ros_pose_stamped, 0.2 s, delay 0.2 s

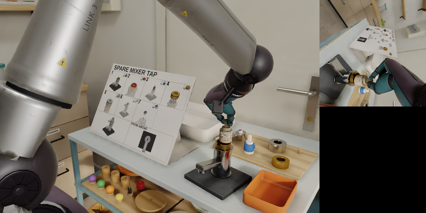R 597 -23 184, 52 -4 -85, 13 99 3, 0, tips 15 33 125, 17 52 126, 7 44 64, -10 41 58, -22 41 52. Base. Camera -39 -345 462, 71 62 -32, 66 -75 -1
pose: {position: {x: 0.5968, y: -0.0230, z: 0.1840}, orientation: {x: 0.065, y: 0.961, z: -0.001, w: 0.270}}
gripper: {position: 0.0002}
thumb: {thumb_x: 0.0152, thumb_y: 0.0329, thumb_z: 0.1248}
index: {index_x: 0.0167, index_y: 0.0522, index_z: 0.1258}
middle: {middle_x: 0.0067, middle_y: 0.0440, middle_z: 0.0643}
ring: {ring_x: -0.0103, ring_y: 0.0413, ring_z: 0.0576}
little: {little_x: -0.0217, little_y: 0.0410, little_z: 0.0523}
base: {forward: 0.0000, left: 0.0000, turn_left: 0.000}

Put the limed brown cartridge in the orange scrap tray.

pose: {position: {x: 0.5972, y: -0.0965, z: 0.1677}, orientation: {x: 0.130, y: 0.954, z: -0.019, w: 0.268}}
gripper: {position: 0.0000}
thumb: {thumb_x: 0.0161, thumb_y: 0.0416, thumb_z: 0.1226}
index: {index_x: 0.0180, index_y: 0.0434, index_z: 0.1230}
middle: {middle_x: 0.0067, middle_y: 0.0448, middle_z: 0.0644}
ring: {ring_x: -0.0105, ring_y: 0.0413, ring_z: 0.0575}
little: {little_x: -0.0213, little_y: 0.0410, little_z: 0.0521}
base: {forward: 0.0000, left: 0.0002, turn_left: 0.000}
